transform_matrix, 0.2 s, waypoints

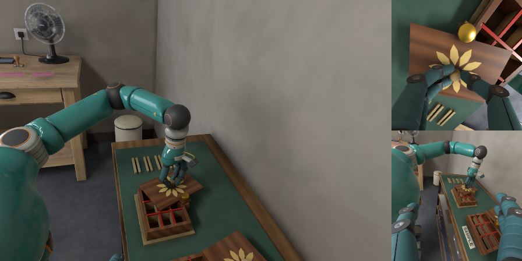R 243 -207 1121, 36 88 -29, 92 -28 28, 126, tips 0 -75 146, 12 74 147, -12 74 147. L 496 145 936, 0 1 -100, -84 -54 0, 10, tips 0 14 145, 12 -12 146, -12 -14 147. Base. Camera 311 -433 1481, 34 80 -50, 94 -33 11
right matrix: -0.169 0.916 0.363 0.243 0.370 -0.283 0.885 -0.207 0.914 0.284 -0.291 1.121; gripper: 0.126; thumb: 0.000 -0.075 0.146; index: 0.012 0.074 0.147; middle: -0.012 0.074 0.147
left matrix: 0.538 -0.843 -0.003 0.496 -0.843 -0.538 0.006 0.145 -0.007 -0.001 -1.000 0.936; gripper: 0.010; thumb: 0.000 0.014 0.145; index: 0.012 -0.012 0.146; middle: -0.012 -0.014 0.147
base: 0.000 0.000 0.000

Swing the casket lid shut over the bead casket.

right matrix: -0.169 0.916 0.364 0.243 0.370 -0.283 0.885 -0.207 0.914 0.284 -0.291 1.121
left matrix: 0.663 -0.749 -0.004 0.486 -0.749 -0.663 0.006 0.140 -0.007 -0.001 -1.000 0.936; gripper: 0.000; thumb: 0.000 0.012 0.144; index: 0.012 -0.010 0.146; middle: -0.012 -0.011 0.146
